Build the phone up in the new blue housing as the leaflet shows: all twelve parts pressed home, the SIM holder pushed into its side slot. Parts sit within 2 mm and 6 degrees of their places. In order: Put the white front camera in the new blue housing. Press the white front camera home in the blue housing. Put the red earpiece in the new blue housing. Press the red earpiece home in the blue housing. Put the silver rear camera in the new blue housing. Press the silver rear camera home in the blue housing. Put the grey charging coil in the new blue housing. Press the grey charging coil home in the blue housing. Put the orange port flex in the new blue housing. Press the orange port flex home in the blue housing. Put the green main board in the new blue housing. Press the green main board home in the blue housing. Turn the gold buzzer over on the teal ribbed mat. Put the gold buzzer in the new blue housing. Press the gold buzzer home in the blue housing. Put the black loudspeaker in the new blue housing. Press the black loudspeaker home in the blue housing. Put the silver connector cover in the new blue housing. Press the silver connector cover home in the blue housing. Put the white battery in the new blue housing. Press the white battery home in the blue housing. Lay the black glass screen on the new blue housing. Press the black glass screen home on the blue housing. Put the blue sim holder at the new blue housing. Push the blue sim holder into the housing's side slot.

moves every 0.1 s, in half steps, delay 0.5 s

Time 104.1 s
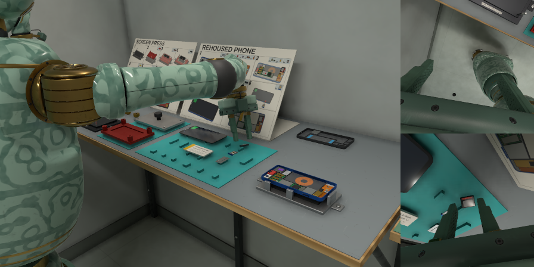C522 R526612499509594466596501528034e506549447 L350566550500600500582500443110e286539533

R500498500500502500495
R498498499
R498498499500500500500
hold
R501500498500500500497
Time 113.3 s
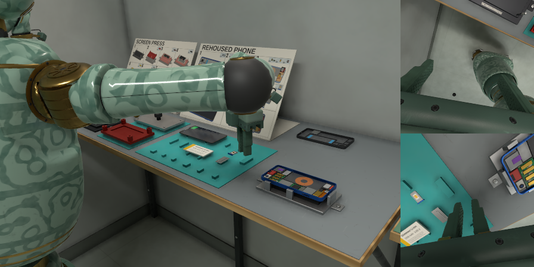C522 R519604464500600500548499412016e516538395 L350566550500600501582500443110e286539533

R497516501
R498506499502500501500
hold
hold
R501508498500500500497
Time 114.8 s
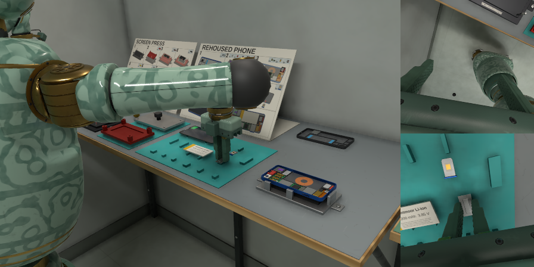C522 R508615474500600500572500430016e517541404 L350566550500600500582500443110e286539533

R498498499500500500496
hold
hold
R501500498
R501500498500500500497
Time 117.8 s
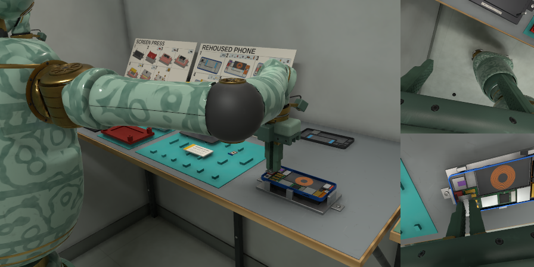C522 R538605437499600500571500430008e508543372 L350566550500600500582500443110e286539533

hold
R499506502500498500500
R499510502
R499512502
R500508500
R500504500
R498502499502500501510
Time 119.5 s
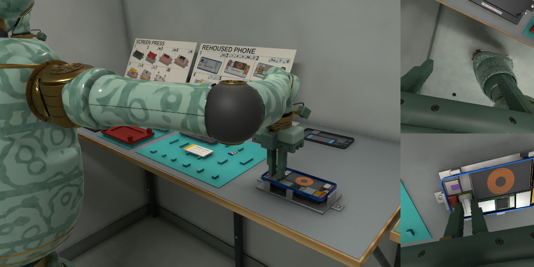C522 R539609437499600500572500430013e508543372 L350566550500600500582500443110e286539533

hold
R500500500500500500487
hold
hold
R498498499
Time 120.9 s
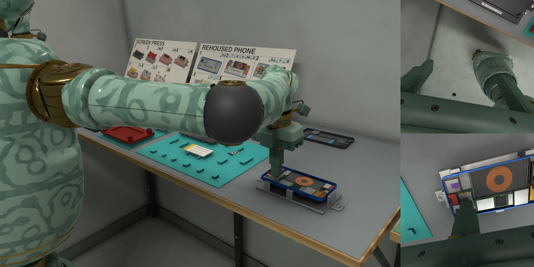C522 R539608436500600500571500430000e508543371 L350566550500600500582500443110e286539533

hold
hold
hold
R498498499
R495482503500500500511
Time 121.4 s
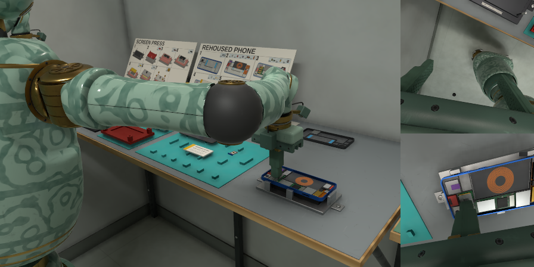C522 R539609437501600500571500430000e508543372 L350566550500600500582500443110e286539533

R478472523
R459472544502500501523
R442482564e521486540
R435494576499500502515
R431498581
R427500580500500500516
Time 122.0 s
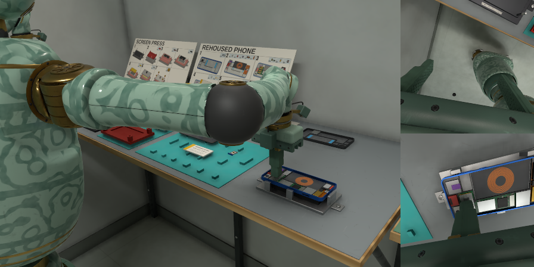C522 R538607437501600500571499430011e509543372 L351566550500600500582500443110e286539533

R427498580
R427498580502500501515
R428498582
R428498582500498500515e506480594
R429500581
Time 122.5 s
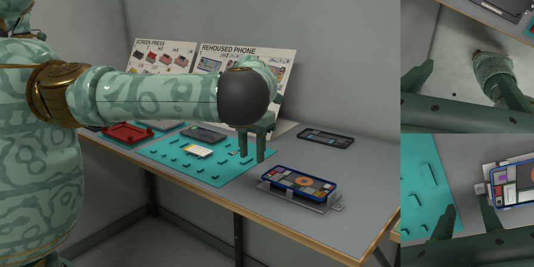C522 R524604454500600500571500430041e513540383 L350566550500600500582500443110e286539533

R431500579502500501511
R439510569
R449520555
R471526533
R488524513
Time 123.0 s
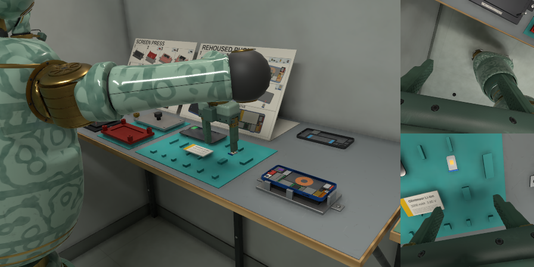C522 R504604478501600499571499430087e517535411 L350566550500600501582500443110e286539533

R497516501
hold
hold
hold
R500510500500500500497
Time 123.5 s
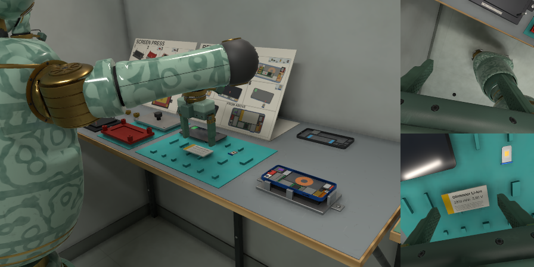C522 R491608492501600500571499430098e515536425 L350566550500600500582500443110e286539533

R501520498
R501522498
R500516500500500500500
R498510499
hold
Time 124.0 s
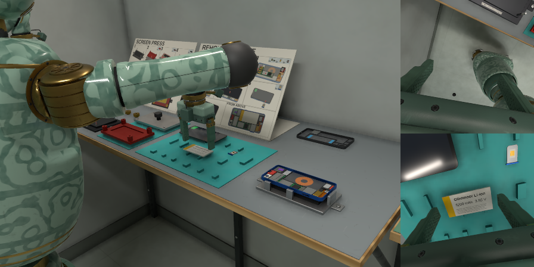C522 R491610492500600500571500430095e515537426 L350566550500600500582500443110e286539533

hold
R501498498500500500496
hold
hold
R500500500500500500497
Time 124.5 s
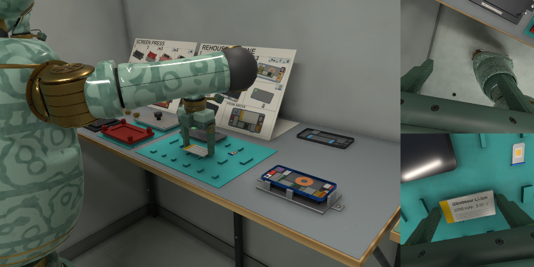C522 R491614492500600500571500430095e515540427 L350566550500600500582500443110e286539533

hold
hold
R500498500500500500496
hold
hold
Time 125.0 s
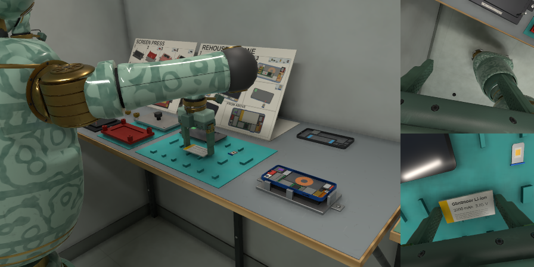C522 R491614492500600500571500430088e515540426 L350566550500600500582500443110e286539533

hold
R501482498
R501462496
R510450488
R524450478
R548468454
R568488435
R580498424
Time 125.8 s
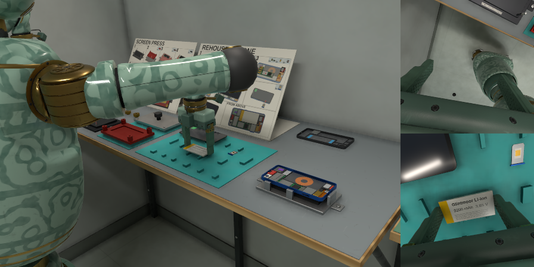C522 R491613492500600500571500430087e515539426 L350566550500600500582500443110e286539533

R583498421
R583500421
R581500422
R583500421498500499500
R583498421
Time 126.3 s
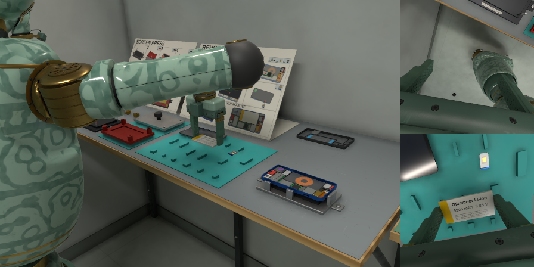C522 R500604483500600500571500430087e517536414 L350566550500600500582500443110e286539533

R583500423
R583500423
R583500423
R580498424
R576500429
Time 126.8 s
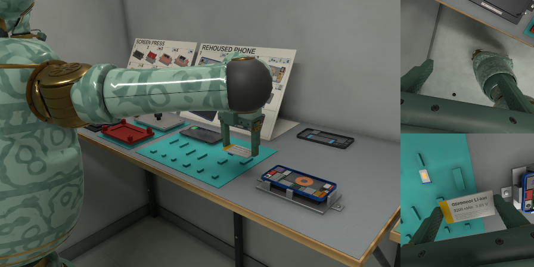C522 R524604460500600500571500430087e514540388 L350566550500600500582500443110e286539533

R568504437
R547510456
R527512475
R511508491
hold
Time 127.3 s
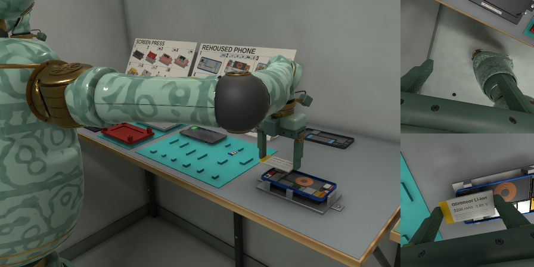C522 R544604442500600500571500430087e511542378 L350566550500600500582500443110e286539533

hold
R498498499
hold
R500504500
R499510502
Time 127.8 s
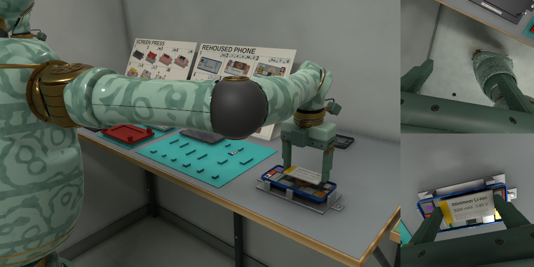C522 R555606432500600500571500430087e510543375 L350566550500600500582500443110e286539533

R499512502
R500508500
R498504499
R498502499501500498505
hold
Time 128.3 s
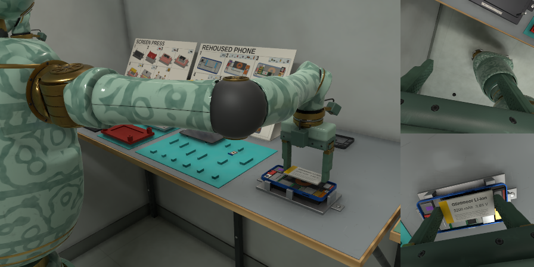C522 R555607432500600499571500430087e510543375 L350566550500600500582500443110e286539533

hold
R501494498
R499490497
R497492497
R495496496
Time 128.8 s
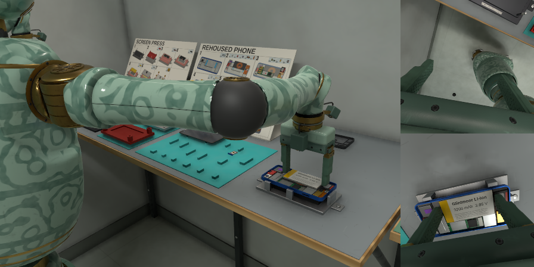C522 R555609432501600500571499430092e510543376 L350566550500600500582500443110e286539533

hold
R499500497
hold
R499500497499500502460
R498498499499500502460
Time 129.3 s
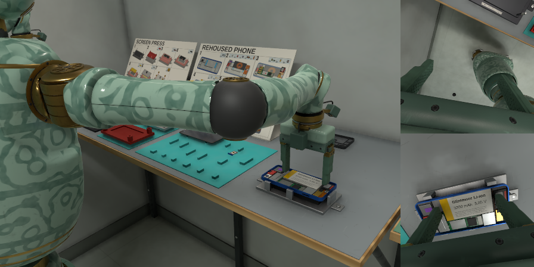C522 R554608432501600500571499430092e510543375 L350566550500600500582500443110e286539533

R500498500500500500460
R500500500500500500460
R500500500500500500460
R498500499500500500486
hold
hold
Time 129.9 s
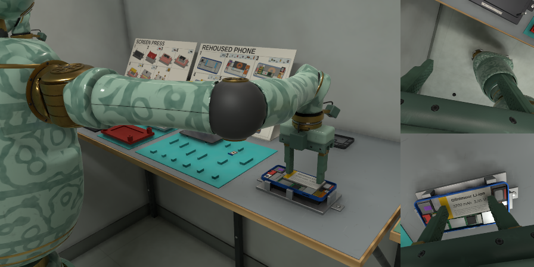C522 R554608431500600499571499430043e510543375 L350566550500600500582500443110e286539533

R500498500
hold
hold
hold
R498502499
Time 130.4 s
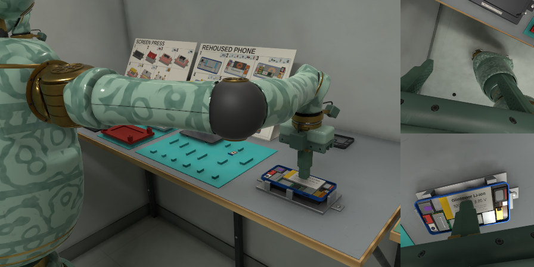C522 R554608431500600499571499430000e510543375 L350566550500600500582500443110e286539533

R497506501
R498508499
R500508500
hold
R501504498
hold
R503504497
hold
R503504497
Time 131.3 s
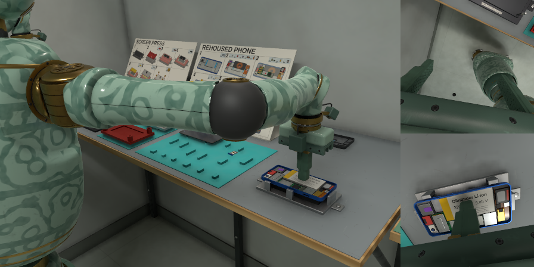C522 R554609432500600499571499430000e510543375 L350566550500600500582500443110e286539533

hold
hold
R501502498
R501506498
R501510498
R501512498
R501514498
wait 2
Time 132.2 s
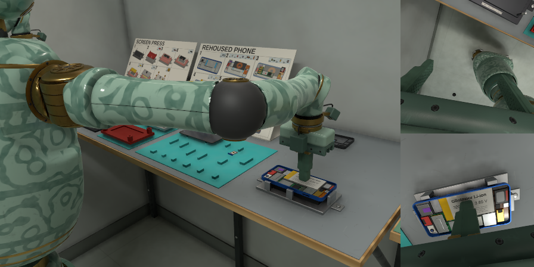C522 R554609431500600499571500430000e510543375 L350566550500600500582500443110e286539533

R501496498
R497480503500498500510
R484468524500488500508
R467472546500476500510
R453484571500466500500e515486532
R441494589500458500509
R437496594500454500500
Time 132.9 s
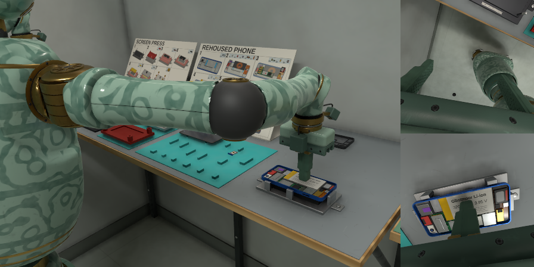C522 R554609431500600499571499430000e510543375 L350566550500600500582500443110e286539533

R435500595500452500510
R437500596502452501500
R437500594502454501510
R435500595499454502500
R435498595500454500509e506490588
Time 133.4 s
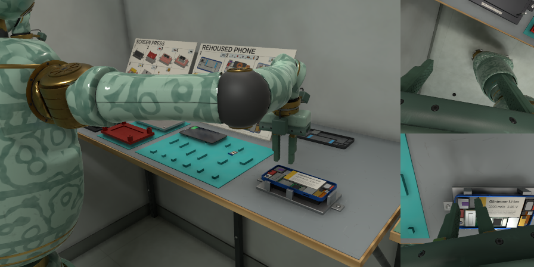C522 R543604448501600499588499452025e512541381 L350566550500600500582500443110e286539533

R435498595500452500500e500490586
R437498596502452501510e495494589
R437500594502454501500
R437500594500454500510
R437500594500454500500
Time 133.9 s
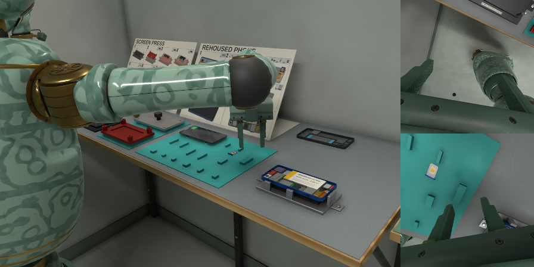C522 R527604473500600499600500494055e517540400 L350566550500600501582500443110e286539533

R437500594502454501509
R438498592502454501500
R442500587502456501506
R452512573502464501500
R465524552503474499500
